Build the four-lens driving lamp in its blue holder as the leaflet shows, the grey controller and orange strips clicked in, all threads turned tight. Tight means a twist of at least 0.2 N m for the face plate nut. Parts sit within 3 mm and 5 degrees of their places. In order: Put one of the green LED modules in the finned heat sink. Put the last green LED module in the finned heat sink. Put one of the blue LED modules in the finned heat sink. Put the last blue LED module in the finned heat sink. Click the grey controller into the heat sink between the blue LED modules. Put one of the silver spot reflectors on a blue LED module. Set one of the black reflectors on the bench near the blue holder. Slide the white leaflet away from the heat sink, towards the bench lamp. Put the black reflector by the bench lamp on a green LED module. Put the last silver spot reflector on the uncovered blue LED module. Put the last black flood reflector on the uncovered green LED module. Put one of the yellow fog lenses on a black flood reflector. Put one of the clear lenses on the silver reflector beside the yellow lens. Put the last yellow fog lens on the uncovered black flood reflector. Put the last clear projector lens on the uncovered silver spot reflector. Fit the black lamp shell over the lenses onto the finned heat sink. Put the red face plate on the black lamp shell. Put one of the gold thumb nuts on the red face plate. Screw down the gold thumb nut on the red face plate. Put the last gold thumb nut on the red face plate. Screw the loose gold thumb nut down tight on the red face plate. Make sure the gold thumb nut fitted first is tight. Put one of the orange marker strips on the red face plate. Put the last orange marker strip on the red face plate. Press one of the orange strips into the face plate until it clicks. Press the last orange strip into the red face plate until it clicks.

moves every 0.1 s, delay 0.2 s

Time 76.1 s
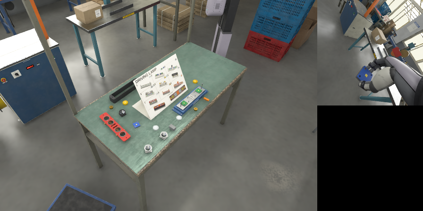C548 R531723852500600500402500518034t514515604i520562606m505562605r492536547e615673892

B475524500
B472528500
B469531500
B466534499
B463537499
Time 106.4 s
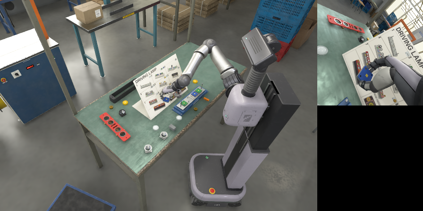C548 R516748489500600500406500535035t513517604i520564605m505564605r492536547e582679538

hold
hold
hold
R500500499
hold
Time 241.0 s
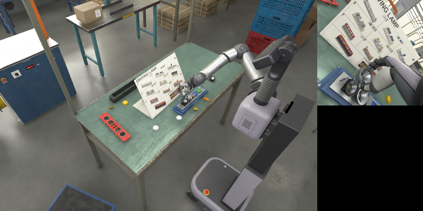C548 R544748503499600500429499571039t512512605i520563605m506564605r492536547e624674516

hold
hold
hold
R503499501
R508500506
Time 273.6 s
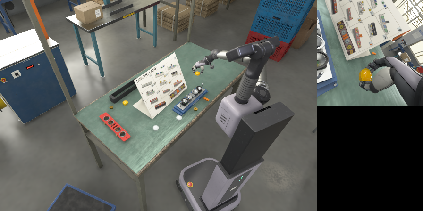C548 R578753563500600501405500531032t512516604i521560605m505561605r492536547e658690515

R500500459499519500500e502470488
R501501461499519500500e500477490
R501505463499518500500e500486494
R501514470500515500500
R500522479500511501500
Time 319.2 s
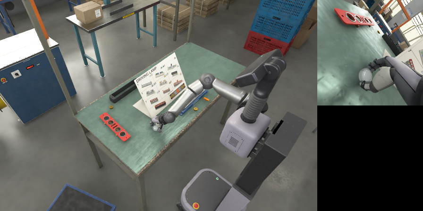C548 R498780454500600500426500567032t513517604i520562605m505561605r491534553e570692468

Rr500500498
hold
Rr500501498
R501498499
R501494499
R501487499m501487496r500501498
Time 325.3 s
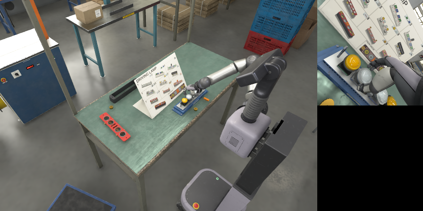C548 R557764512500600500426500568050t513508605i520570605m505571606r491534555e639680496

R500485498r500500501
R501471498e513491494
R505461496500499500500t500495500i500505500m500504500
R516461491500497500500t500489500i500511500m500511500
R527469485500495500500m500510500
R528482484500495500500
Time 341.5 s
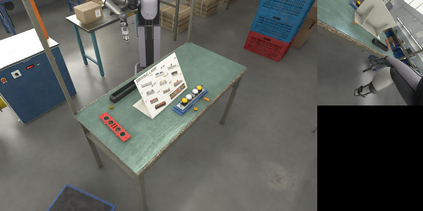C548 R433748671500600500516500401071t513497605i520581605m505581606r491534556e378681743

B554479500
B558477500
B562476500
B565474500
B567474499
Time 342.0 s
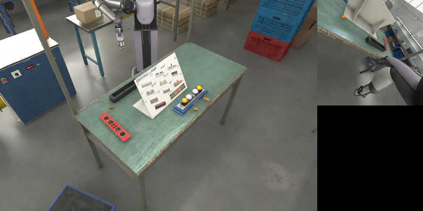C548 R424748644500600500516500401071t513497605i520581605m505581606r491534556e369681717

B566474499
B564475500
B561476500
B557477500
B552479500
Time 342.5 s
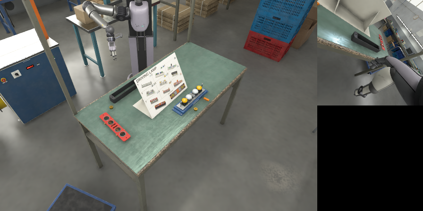C548 R413748608500600500516500401071t513497605i520581605m505581606r491534556e358681682

B545482500
B537486500
B528489500
B520492500
B510496500
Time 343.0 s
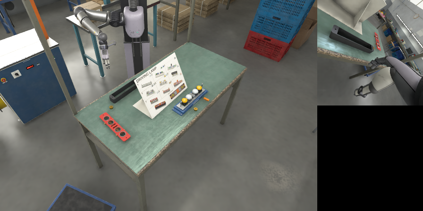C548 R404749582500600500516500401071t513497605i520581605m505581606r491534556e349681656

hold
hold
hold
hold
hold
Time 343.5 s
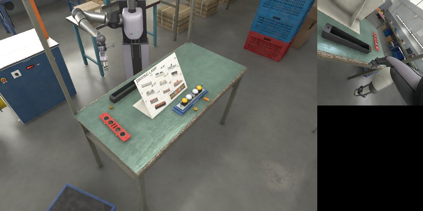C548 R403748577500600500516500401071t513497605i520581605m505581606r491534556e348681650

hold
hold
hold
R505500496500498500500
R511500491500495500500
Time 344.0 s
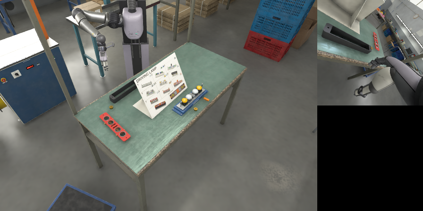C548 R403748577500600500516500401071t513497605i520581605m505581606r491534556e348681650

R521501481500489500500
R530502472500485500500
R538503464500480500500
R543503460500478500500
R546503458500477500500
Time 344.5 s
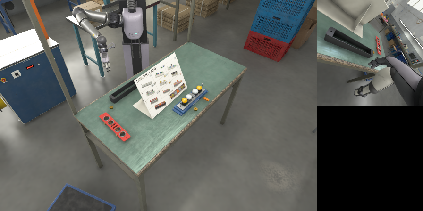C548 R408749572500600500526500403071t513497605i520581605m505581606r491534556e353676643

R547503457499477499500e534513456
R547503457499477499500e531525458
R545505458499477499500e529535460
R541511461499478500500
R536520467499481500500
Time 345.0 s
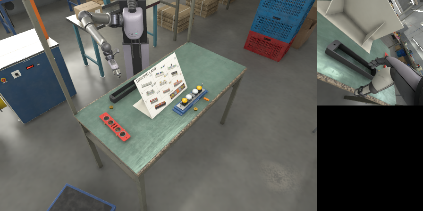C548 R427750554500600501556501417071t513497605i520581605m505581606r491534556e369676624

R525531478499487499500
R514537489
R505534497
R501525500
R500514501
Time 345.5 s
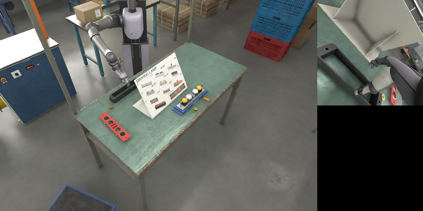C548 R441760541500600500575500433071t513497605i520581605m505581606r491534556e381692611

hold
R501501501
hold
hold
hold
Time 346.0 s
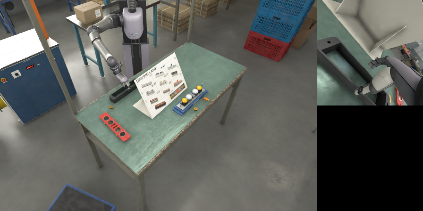C548 R441767540500600500575500433071t513497605i520581605m505581606r491534556e382695610

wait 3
R499503501500499501500
R499507501
R499512502
R500514502
R500514501
R500511501
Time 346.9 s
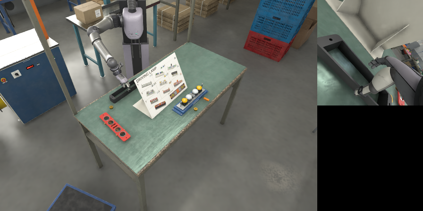C548 R440770541500600500575500434071t513497605i520581605m505581606r491534556e382696610

hold
R501503501
R501500501500500500500
Rt500503500i500496500m500496500
Rt500504500i500495500
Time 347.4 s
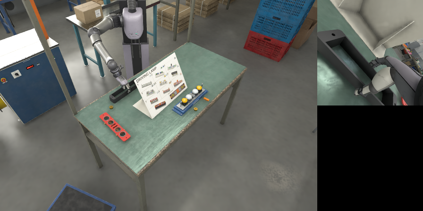C548 R440774541500600500575500434071t513497605i520581605m505581606r491534556e382698609

Ri500495500m500496500
Rt500503500i500495500m500495500
Rt500504500i500495500
Ri500495500m500495500
Rt500503500i500501500m500495500
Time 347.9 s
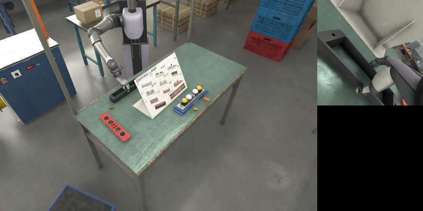C548 R440774541500600500575500434060t513502605i520574605m505575606r491534556e382699609

Rt500501500m500495500
Rt500504500i500497500m500498499
Rt500516499i499490499m500493498r500500498
Rt501527497i499485499m500488497
Rt502529496i499486499m500486497r500500497
Rt502530495i499484499m500484497
Ri499484498r500500498
Rr500500498
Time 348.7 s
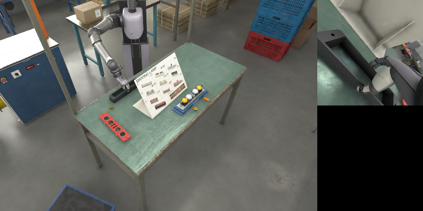C548 R440774541500600500575500434052t513506605i520571605m506571605r491534553e382699609

Rm499485497r500500498
hold
Rr500501498
hold
hold
Rr500501498
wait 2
R501493501
R501486501
R501473501
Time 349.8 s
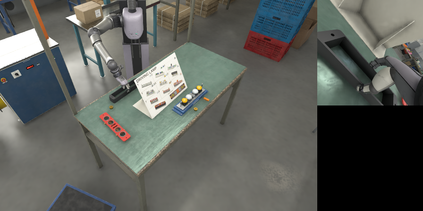C548 R440774541500600500575500434052t513506605i520571605m505571605r491536548e382699609

R500462502e492483506
R496450504500501500500
R490446509500502500500
R478452517500504500500
R467463525500506500500
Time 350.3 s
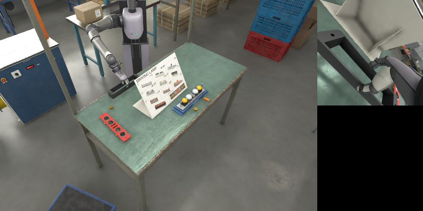C548 R439760541500600500575500434052t513506605i520571605m505571605r491536548e380693611

R458476530500508500500e460481534
R454484533501509500500e458489538
R452489534501509500500e458495541
R452491535501509500500e459500544
R452491535500509500500e461505547
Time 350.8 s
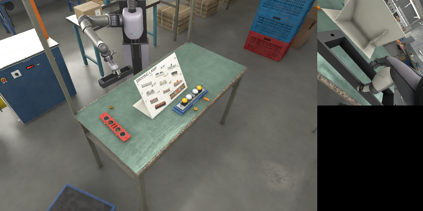C548 R423747552500600500568500426052t513506605i520571605m505571605r491536548e366682623

R452491535500510501500e462513550
R452491535500510501500
R452491534501509501500
R455492532501508500500
R460494528501507500500
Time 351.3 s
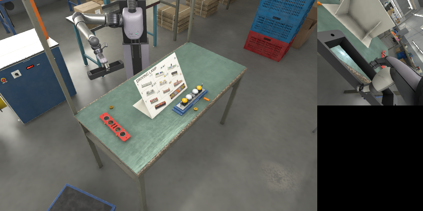C548 R402743567500600499556500417052t513506605i520570605m505571605r491536548e349686644

R470495522501506500500
R480497515501504501500
R490498508
R496499503500501501500
hold
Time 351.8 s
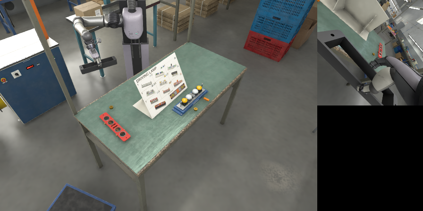C548 R388741577500600500549500413052t513506605i520570605m505571605r491536548e341701661

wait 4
R501499500
hold
hold
R501499500 B498501500
B493504500
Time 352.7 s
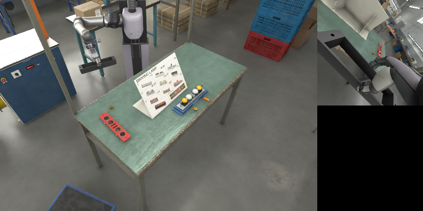C548 R387741577500600500548500412052t513506605i520570605m505571605r491536548e340703662

B485509500
B476515499
B467520499
B460524499
B455527499
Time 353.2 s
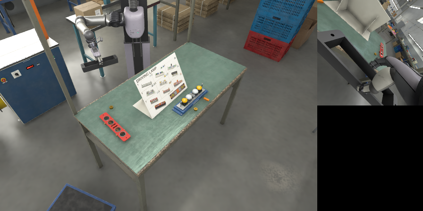C548 R391742584500600500548500412052t513506605i520570605m505571605r491536548e343703668

B450530499
B445533499
B441535498
B439537498
B438537498
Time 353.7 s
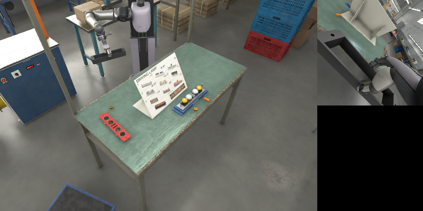C548 R404742611500600500548500412052t513506605i520570605m505571605r491536548e356703694

B439537499
B440536499
B443534498
B447532498
B452529499
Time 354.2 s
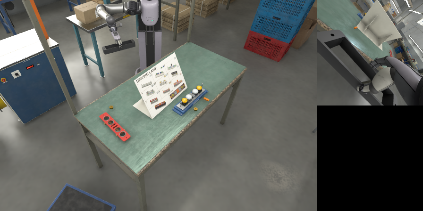C548 R421741645500600500547500412052t513506605i520570605m505571605r491536548e374703727

B457526499
B463522499
B471517499
B479512500
B488507500
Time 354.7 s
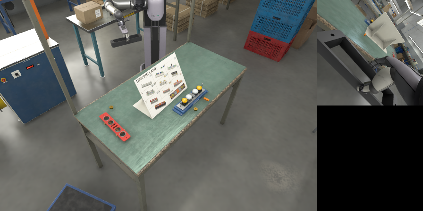C548 R433741669500600500547500412052t513506605i520570605m505571605r491536548e387703753

B495503499
B497503495
B495505489
B491509482
B487512475
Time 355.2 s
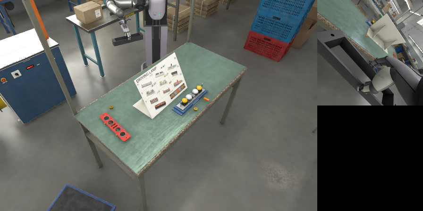C548 R434742674500600500546500411052t513506605i520570605m505571605r491536548e390703760

B483516468
B479519462
B476522455
B474525449
B471528443
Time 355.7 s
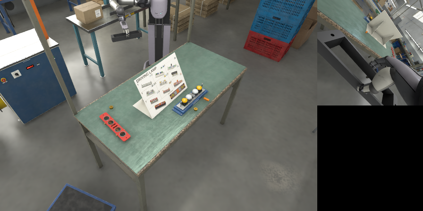C548 R430742690500600500536500407052t513506605i520570605m505571605r491536548e395703778

B468531438
B466534434
B464536429
B462538425
B460540421
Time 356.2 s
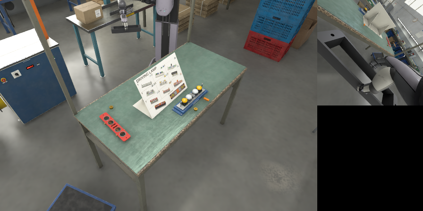C548 R426742724500600500515500401052t513506605i520570605m505571605r491536548e410703816

B459542418
B458543416
B457544414
B456545413
B456546412
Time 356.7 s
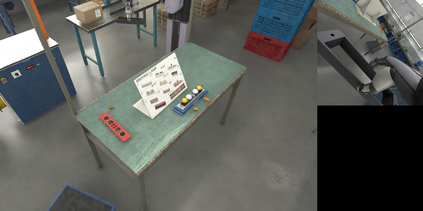C548 R433741769500600500485500401052t513506605i520570605m505571605r491536548e443703860

B456546412
B456545412
B456544413
B457543415
B459542418
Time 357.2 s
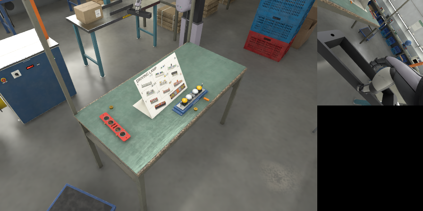C548 R454741812500600500455500411052t513506605i520570605m505571605r491536548e493703896

B460541420
B461539423
B463537427
B465535432
Rm500486498r500500499 B467533436
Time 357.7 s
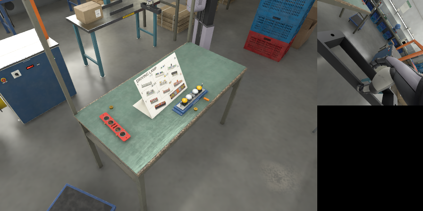C548 R485741845500600500431500428052t513506605i520570605m505571605r491536548e547703914

B470530441
B473526447
B476523453
B479520459
B482517465
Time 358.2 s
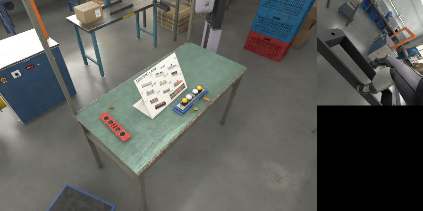C548 R513741862500600500417500445052t513506605i520570605m506571606r491536547e591703916

B485514472
B489510479
B492506486
B496503493
B498502498
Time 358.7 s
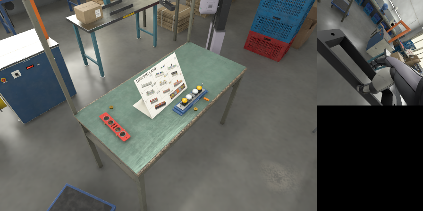C548 R528741868500600500411500454052t513506605i520570605m506571606r491536547e613703913

B497504500
B493508500
B488512500
B484515500
B481519500
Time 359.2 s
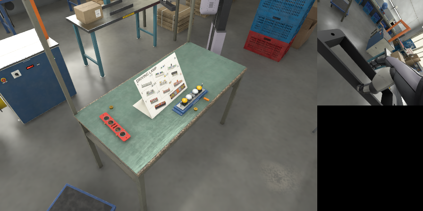C548 R531742867500600500411500455052t513506605i520570605m506571606r491536547e617703912

B477523500
B474526500
B471529500
B468533500
B464536500
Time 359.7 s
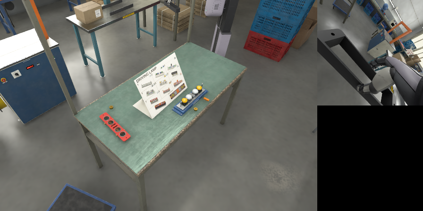C548 R543742856500600500411500455052t513506605i520570605m506571606r491536547e628703901

R501498498 B461538500
B459541499
B457544499
B454546500
B452548500
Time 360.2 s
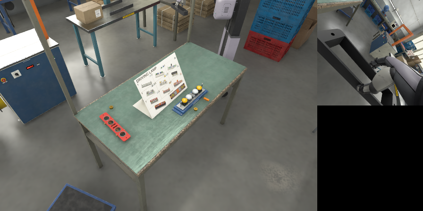C548 R563742837500600500411500455052t513506605i520570605m506571606r491536547e648703883

B450549499
B449551499
B448552500
B447554500
B446554500
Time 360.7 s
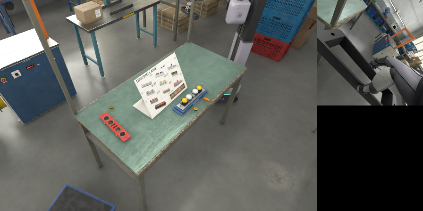C548 R590741812500600500411500455052t513506605i520570605m506571606r491536547e674703859

B445555499
B445555499
B445555499
B446555500
B446554500
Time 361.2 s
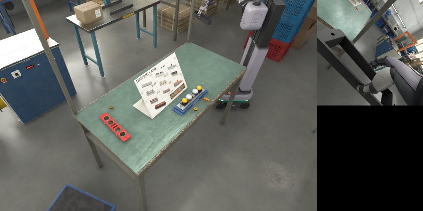C548 R619741785500600500411500455052t513506605i520570605m506571606r491536547e703703831

B447553500
B448552500
B449551499
B451549499
B453547500
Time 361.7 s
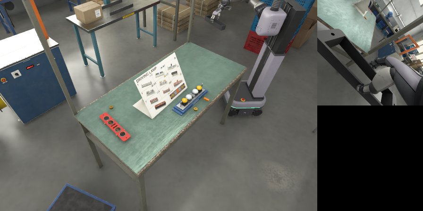C548 R648741757500600500411500455052t513506605i520570605m506571606r491536547e732703804

B455545500
B457543500
B459541499
B462538499
B465535500
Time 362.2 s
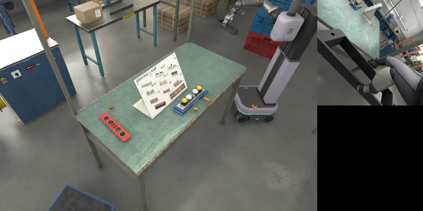C548 R673741734500600500411500455052t513506605i520570605m506571606r491536547e757703780

B468532500
B471529500
B475525500
B478522500
B482519500
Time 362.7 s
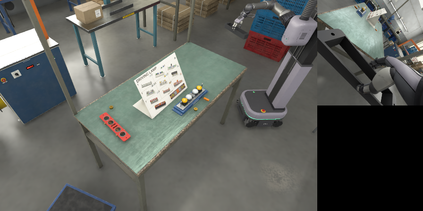C548 R691741718500600500411500455052t513506605i520570605m506571606r491536547e776703763

Rt503530494m499486497 B485515500
B489511500
B493507500
hold
B500502499
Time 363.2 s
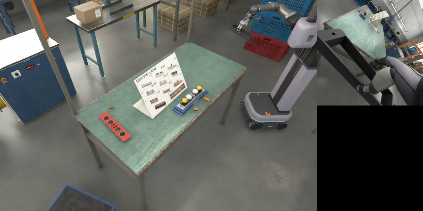C548 R699741710500600500411500455052t514506605i520571605m505571606r491536547e785703754

B502504498
B503508496
B504513495
B505517493
B507521492
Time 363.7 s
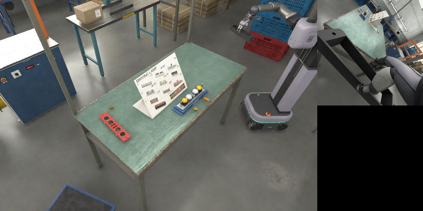C548 R699741708500600500410500456052t514506605i520571605m505571606r491536547e786703751

B509525490
B510529489
B511532487
Rt501529494 B512536486
B514539484
